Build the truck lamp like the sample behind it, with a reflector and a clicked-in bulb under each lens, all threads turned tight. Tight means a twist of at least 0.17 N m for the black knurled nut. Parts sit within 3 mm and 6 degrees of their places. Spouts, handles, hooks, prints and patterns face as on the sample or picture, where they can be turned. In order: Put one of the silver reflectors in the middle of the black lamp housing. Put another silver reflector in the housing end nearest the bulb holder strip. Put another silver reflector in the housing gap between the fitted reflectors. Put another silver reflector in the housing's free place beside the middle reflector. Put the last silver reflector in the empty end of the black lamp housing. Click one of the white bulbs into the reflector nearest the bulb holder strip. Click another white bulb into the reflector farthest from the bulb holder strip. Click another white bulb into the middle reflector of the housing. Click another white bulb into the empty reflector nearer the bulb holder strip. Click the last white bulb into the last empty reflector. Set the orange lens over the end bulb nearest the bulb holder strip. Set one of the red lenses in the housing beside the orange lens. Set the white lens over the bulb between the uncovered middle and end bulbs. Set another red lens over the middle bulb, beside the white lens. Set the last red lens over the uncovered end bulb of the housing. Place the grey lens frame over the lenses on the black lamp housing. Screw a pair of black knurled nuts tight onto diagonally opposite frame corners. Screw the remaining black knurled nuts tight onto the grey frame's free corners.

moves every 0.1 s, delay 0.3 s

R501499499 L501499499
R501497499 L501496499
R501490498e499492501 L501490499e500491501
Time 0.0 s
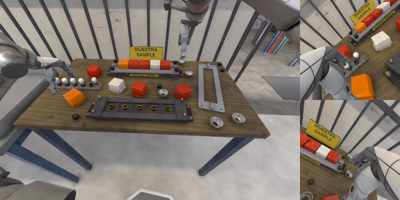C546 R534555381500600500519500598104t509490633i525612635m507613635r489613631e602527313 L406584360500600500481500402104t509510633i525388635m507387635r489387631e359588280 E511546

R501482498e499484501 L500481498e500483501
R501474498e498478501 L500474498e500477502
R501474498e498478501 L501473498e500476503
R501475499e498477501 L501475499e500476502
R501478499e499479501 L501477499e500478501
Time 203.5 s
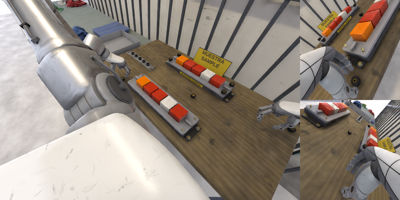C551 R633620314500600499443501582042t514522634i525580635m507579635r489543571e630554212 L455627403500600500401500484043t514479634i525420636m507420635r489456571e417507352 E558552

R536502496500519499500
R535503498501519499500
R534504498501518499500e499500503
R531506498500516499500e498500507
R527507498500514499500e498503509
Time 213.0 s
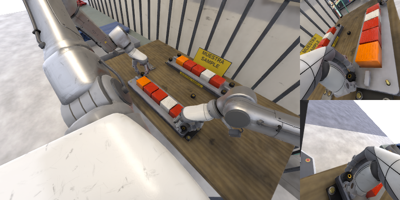C551 R539621311499600500403499524024t516532634i527576636m507570636r489547560e617552241 L487621401501600500403500524025t516468634i526429636m506423637r489456565e425512360 E558552

R489499489i500498500m500505502 L510499509i500498500m500501499r500500501
R493500482i501502500 L507499514t501494499m500499500
R496500481t502511498 L504499515t502490498
R506500484t503514497i500502500 L493499511t502488498m500498500
R516500490t503515497e509498487 L483499506t502488498
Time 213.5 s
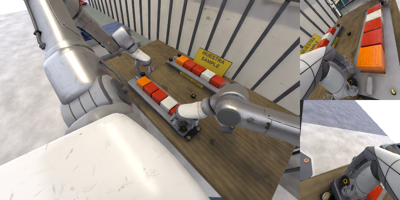C551 R534621310501600500403500524029t514521635i525566635m507566635r489547560e616551243 L492622402500600500403500524031t514478635i526430635m507431635r489456566e426514362 E558552

R515499500 L483499496t501494499m500499500
R511500509t500499501m500495499 L489499488t500501501r500500502
R507501514t499496501m500490497 L493500483t499504501i500508499
R504501515t499495501m500487496 L497500483i500510499
R495501513i499493499m500488496 L506500485i499508498m500507499
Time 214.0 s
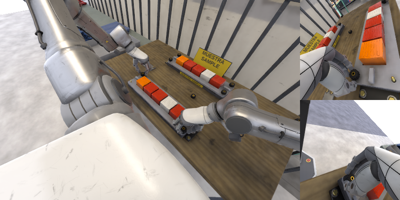C551 R538621308499600500403499524021t516536633i526570635m507577637r489547560e619551239 L488622404501600500403500524024t516465633i526422637m507427635r489456566e426513362 E558552

R485501507i498490498m499491497 L515500490i500502500m500509499
R484500497i498492499m500501501 L516500500i500498500m500507499
R489499489i499500500m500505502r500499502 L510499509m500501500r500501501
R493499483t501506500i500503501 L506499515t501493499m500498500
R497500481t502511499i501503500 L504499515t502490498
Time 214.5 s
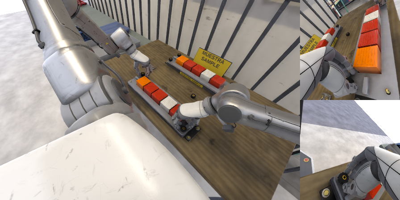C551 R535622312500600500403500524023t514526634i525566635m507563633r489547560e615552244 L491622399500600500403500524027t514475635i526431635m507432635r489456568e426512361 E558552

R506500484t503515498e508497489 L494499511t502488498
R516500490t503515498m500501500 L483499506t502488498
R515499500 L483498497
R511500509t500499500 L489499488500500500500t500501501
R507500514t499496500m499490497 L493500483t499504501i499508499
